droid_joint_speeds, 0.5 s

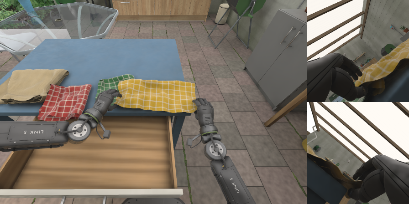R joints -15 18 -11 119 -92 -12 104, 501 -182 810, 91 10 -41, 41 5 91, 18, tips 13 22 105, 17 54 105, 3 51 106, -11 53 102, -23 50 92. L joints 80 63 -120 125 -50 -51 124, 508 152 832, 70 -31 -64, -59 26 -77, 22, tips 12 -22 104, 17 -57 105, 4 -57 105, -10 -57 102, -23 -58 92. Torso joints 604. Base. Head 0 50. Camera 129 1 1270, 64 0 -77, 0 -100 0

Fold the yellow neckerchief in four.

[-0.01, 0.05, -0.03, -0.01, -0.09, -0.06, 0.12, 1.00, 0.000, 0.015, 0.000, 0.000, -0.019, 0.000, 0.000, -0.019, -0.001, 0.000, -0.022, 0.000, -0.001, -0.016, 0.000, 0.01, 0.01, 0.00, 0.00, 0.00, 0.01, 0.00, 0.72, 0.000, 0.000, 0.000, 0.000, 0.000, 0.000, 0.000, 0.000, 0.000, 0.000, 0.000, 0.000, 0.000, 0.000, 0.000, 0.000, 0.000, 0.000, 0.000, 0.00, 0.00]
